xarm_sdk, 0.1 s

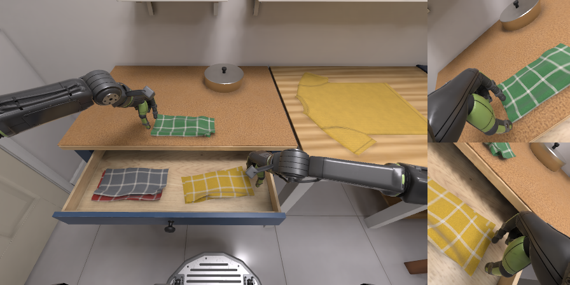R 425 -140 738, -6 7 -100, 96 29 -4, 29, tips 13 6 125, 21 56 125, 7 44 74, -10 40 66, -22 39 60. L 579 221 874, 2 -9 -100, -99 13 -4, 29, tips 13 -6 124, 21 -56 126, 7 -44 74, -10 -40 66, -22 -39 60. Base. Head 0 50. Camera 99 0 1307, 64 0 -77, 0 -100 0
right.set_servo_cartesian([424.7, -140.0, 738.0, -177.7, -4.6, 106.6])
right.set_gripper_position(258)
right.move_thumb(12.9, 5.5, 124.5)
right.move_index(21.2, 55.5, 125.4)
right.move_middle(6.6, 43.7, 74.4)
right.move_ring(-10.2, 40.4, 66.0)
right.move_little(-21.6, 39.3, 59.7)
left.set_servo_cartesian([579.2, 221.3, 874.1, -178.0, -4.8, -97.9])
left.set_gripper_position(256)
left.move_thumb(12.6, -5.8, 124.3)
left.move_index(20.9, -55.5, 125.6)
left.move_middle(6.6, -43.9, 74.0)
left.move_ring(-10.1, -40.1, 65.8)
left.move_little(-21.5, -39.3, 59.9)
base.move(0.0, 0.0, 0.0)
head.move(0.1, 50.0)

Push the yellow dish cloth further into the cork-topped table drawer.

right.set_servo_cartesian([424.5, -140.9, 723.0, -177.8, -4.6, 106.6])
right.set_gripper_position(263)
right.move_thumb(13.1, 5.4, 124.5)
right.move_index(21.3, 55.5, 125.4)
right.move_middle(6.6, 43.7, 74.5)
right.move_ring(-10.2, 40.4, 66.1)
right.move_little(-21.3, 38.7, 58.9)
left.set_servo_cartesian([579.2, 221.5, 874.1, -178.0, -4.8, -97.9])
left.set_gripper_position(263)
left.move_thumb(12.2, -5.3, 124.0)
left.move_index(20.9, -56.0, 125.5)
left.move_middle(6.6, -44.0, 74.5)
left.move_ring(-10.2, -40.0, 65.8)
left.move_little(-21.3, -39.3, 59.9)
